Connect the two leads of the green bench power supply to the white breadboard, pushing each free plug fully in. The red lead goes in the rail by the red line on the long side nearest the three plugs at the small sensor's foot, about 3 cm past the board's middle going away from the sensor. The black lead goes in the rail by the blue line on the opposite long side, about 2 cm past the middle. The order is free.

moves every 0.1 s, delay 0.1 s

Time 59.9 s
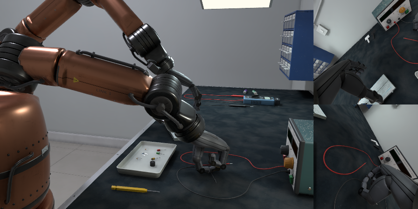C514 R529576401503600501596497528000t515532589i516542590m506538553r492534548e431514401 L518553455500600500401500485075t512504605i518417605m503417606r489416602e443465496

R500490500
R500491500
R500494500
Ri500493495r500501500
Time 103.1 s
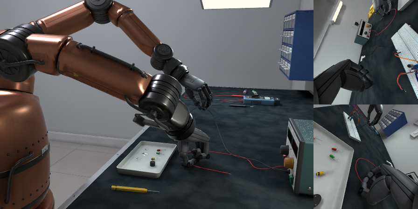C514 R521576411504600503572495569000t515532590i516542591m506537558r491534552e431509403 L537560484537592508435520573004t513469604i518452605m503452605r489452602e450477531

Rt501510494i502491494m500500497r500500498
Rt501507496i501494496r500500498
Rt500503498i500497498r500501498
hold
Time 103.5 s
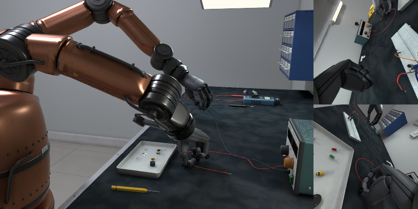C514 R521577411504600503572495569000t515532590i517542591m506537556r491534550e431509403 L537560484537592508435520573004t513469604i518452605m503452605r489452602e450477531

Rt500503499i500497499m500500501r500501501
hold
Rm500500502r500500502
R500500500
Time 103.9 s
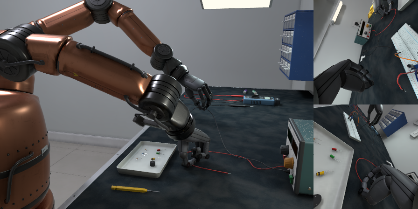C514 R521576411504600503572495569000t515532590i516542591m506537556r491535551e431509403 L537560484537592508435520573004t513469604i518452605m503452605r489452602e450477531

hold
R500499502m500500501
R501497505
R503495509
